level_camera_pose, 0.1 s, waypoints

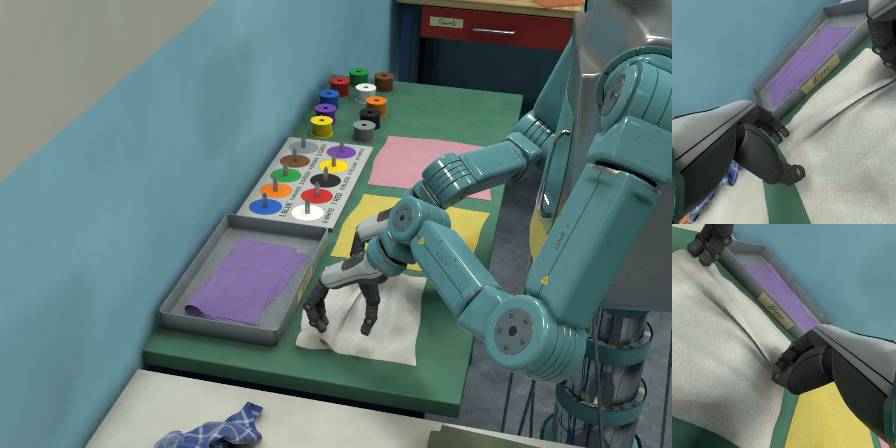R 86 903 1418, -2 100 4, -97 -3 23, 0, tips 16 43 122, 21 58 125, 4 57 125. L 31 880 1236, -1 100 -4, 98 0 -22, 51, tips 15 -14 124, 21 -80 125, 4 -79 125. Base. Camera 917, 1 49 87, 100 -2 0
R522726604498600504403497523000t500500500i500500500m500500500 L508720559499600496598500478051t500500500i500500500m500500500 B500500500

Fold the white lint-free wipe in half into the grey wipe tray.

R522727605498600505403497523001t500509497i499490497m501496499 L503720560499600496598500478044t500497500i500502500m500501500 B500501500
